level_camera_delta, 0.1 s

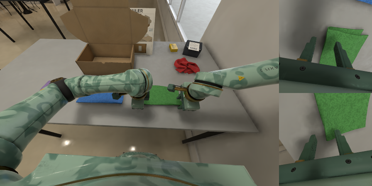R 204 418 222, 1 97 22, 5 -22 97, 42. L -3 420 227, 2 98 20, 5 -20 98, 42. Base. Head 3 56. Camera 475, 0 83 56, 100 0 0

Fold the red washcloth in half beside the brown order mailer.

R500496502491500500502 L500496503492500501502 B500500500
